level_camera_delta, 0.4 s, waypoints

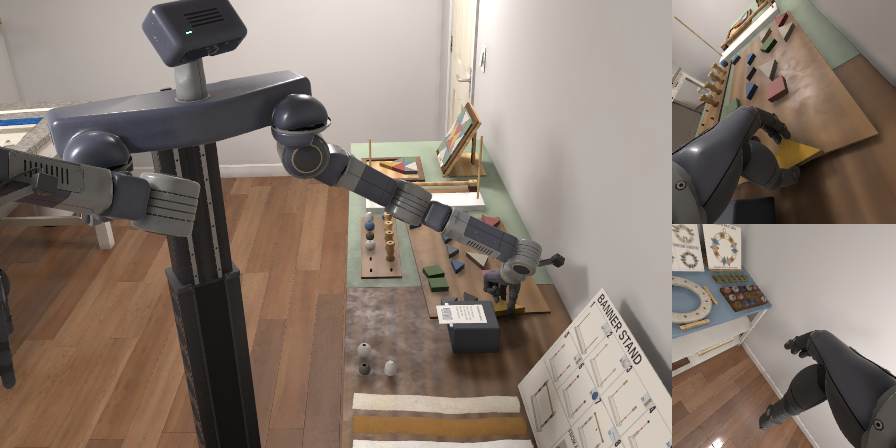R -417 472 616, 1 100 -3, 39 -3 -92, 96, tips 15 -12 123, 21 106 124, 4 106 125, -13 107 122, -28 104 102. L 406 981 1415, 0 100 0, 17 0 -98, 41, tips 15 -18 124, 24 -74 125, 6 -75 125, -10 -40 66, -21 -39 60. Base. Camera 1009, -2 46 89, 100 4 0

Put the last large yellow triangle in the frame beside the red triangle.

R500500500500499500500t500500500 L500500500500501500483t501489499i499505499m500505499r500500497l500500497 B500500500
